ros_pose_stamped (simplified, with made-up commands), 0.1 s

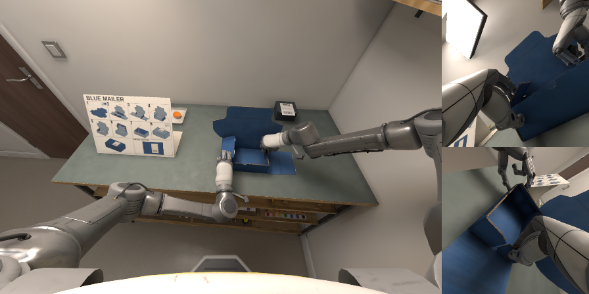R 641 -229 46, 31 -4 -95, 16 99 1, 0, tips 17 43 134, 18 55 136, 7 48 68, -11 47 60. L 563 -24 71, 82 3 -57, -57 -2 -82, 48, tips 14 -21 133, 25 -89 136, 6 -80 134, -11 -43 70. Base. Head 0 50. Camera 130 -1 701, 64 0 -77, 0 -100 0
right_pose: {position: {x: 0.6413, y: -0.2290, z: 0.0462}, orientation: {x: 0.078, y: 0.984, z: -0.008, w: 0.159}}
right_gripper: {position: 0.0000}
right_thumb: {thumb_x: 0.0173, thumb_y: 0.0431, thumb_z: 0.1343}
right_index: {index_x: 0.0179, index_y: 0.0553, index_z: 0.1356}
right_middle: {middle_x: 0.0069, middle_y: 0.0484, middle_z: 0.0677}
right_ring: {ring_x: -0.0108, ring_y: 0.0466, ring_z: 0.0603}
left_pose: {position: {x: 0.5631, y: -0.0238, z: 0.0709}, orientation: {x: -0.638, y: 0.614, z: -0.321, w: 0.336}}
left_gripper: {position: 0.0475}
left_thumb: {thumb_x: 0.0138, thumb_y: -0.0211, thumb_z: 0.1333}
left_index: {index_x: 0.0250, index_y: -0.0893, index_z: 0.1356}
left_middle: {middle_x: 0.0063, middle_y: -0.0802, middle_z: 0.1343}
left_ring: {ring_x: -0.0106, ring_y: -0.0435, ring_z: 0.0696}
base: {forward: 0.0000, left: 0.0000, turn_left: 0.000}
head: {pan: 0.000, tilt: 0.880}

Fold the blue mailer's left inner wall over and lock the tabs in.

right_pose: {position: {x: 0.6419, y: -0.2297, z: 0.0423}, orientation: {x: 0.078, y: 0.985, z: -0.008, w: 0.156}}
right_thumb: {thumb_x: 0.0213, thumb_y: 0.0800, thumb_z: 0.1153}
right_index: {index_x: 0.0250, index_y: 0.0208, index_z: 0.1164}
right_middle: {middle_x: 0.0069, middle_y: 0.0479, middle_z: 0.0681}
right_ring: {ring_x: -0.0108, ring_y: 0.0460, ring_z: 0.0604}
left_pose: {position: {x: 0.5644, y: -0.0294, z: 0.0643}, orientation: {x: -0.613, y: 0.658, z: -0.319, w: 0.300}}
left_gripper: {position: 0.0301}
left_thumb: {thumb_x: 0.0137, thumb_y: -0.0321, thumb_z: 0.1318}
left_index: {index_x: 0.0245, index_y: -0.0813, index_z: 0.1354}
left_middle: {middle_x: 0.0064, middle_y: -0.0751, middle_z: 0.1328}
left_ring: {ring_x: -0.0106, ring_y: -0.0435, ring_z: 0.0667}
